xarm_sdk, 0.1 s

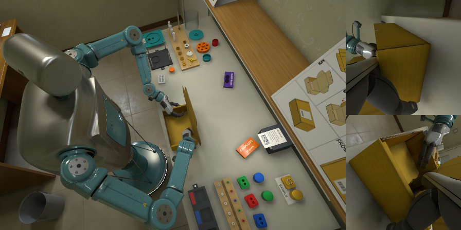R 461 -115 22, 35 -5 -94, 1 100 -6, 62, tips 14 8 124, 21 85 125, 4 85 125. L 452 86 34, 76 -3 -65, 3 100 0, 37, tips 15 -21 124, 22 -72 125, 5 -72 125. Base. Camera 388 -440 993, 1 47 -88, 96 -26 -13
right.set_servo_cartesian([460.5, -115.0, 21.5, -176.6, 20.2, -179.1])
right.set_gripper_position(550)
right.move_thumb(14.5, 8.2, 124.4)
right.move_index(21.2, 85.3, 124.9)
right.move_middle(4.3, 85.3, 125.1)
left.set_servo_cartesian([451.5, 86.1, 34.4, -179.8, 49.1, 178.2])
left.set_gripper_position(323)
left.move_thumb(15.2, -20.6, 124.5)
left.move_index(21.5, -72.4, 125.3)
left.move_middle(4.6, -71.8, 125.3)
base.move(0.0, 0.0, 0.0)

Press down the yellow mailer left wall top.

right.set_servo_cartesian([458.2, -116.0, 14.6, -175.5, 19.8, -178.6])
right.set_gripper_position(571)
right.move_thumb(14.6, 8.0, 124.4)
right.move_index(23.5, 90.0, 124.6)
right.move_middle(4.3, 85.1, 125.0)
left.set_servo_cartesian([453.2, 86.7, 23.4, -180.1, 50.9, 177.7])
left.move_thumb(15.2, -20.0, 124.1)
left.move_index(21.7, -72.2, 125.0)
left.move_middle(4.6, -72.0, 125.1)
